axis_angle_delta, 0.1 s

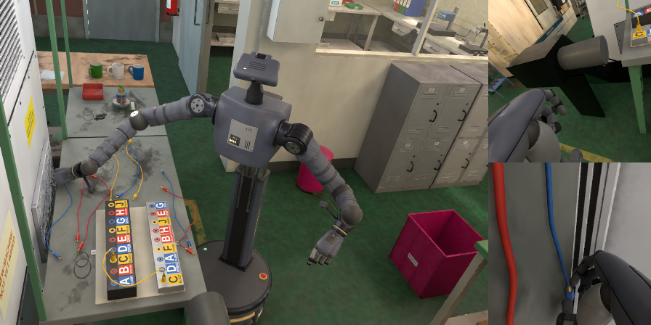R 425 -735 -3, -44 -63 -64, 86 -50 -10, 10, tips 17 28 107, 18 63 108, 6 43 74, -10 40 66, -22 39 59. L 398 462 153, 9 -19 -98, -98 17 -13, 36, tips 15 -12 111, 15 -82 112, 6 -43 74, -10 -40 66, -21 -39 60. Base. Camera 1509 534 1237, -78 -28 -55, -42 89 14

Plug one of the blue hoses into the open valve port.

right position: 0.0 0.1 -0.5; rotation: 0.88 0.47 0.00 0.5; gripper: 0.5; thumb: 0.0 0.4 0.0; index: 0.1 -0.4 0.1; middle: 0.0 0.0 -0.1; ring: 0.0 0.0 0.0; little: 0.0 0.0 0.0
left position: 0.0 -0.1 0.0; gripper: 3.5; thumb: 0.0 0.0 0.0; index: 0.0 0.0 0.0; middle: 0.0 0.0 0.0; ring: 0.0 0.0 0.0; little: 0.0 0.0 0.0
base: 0.0 0.0 0.0
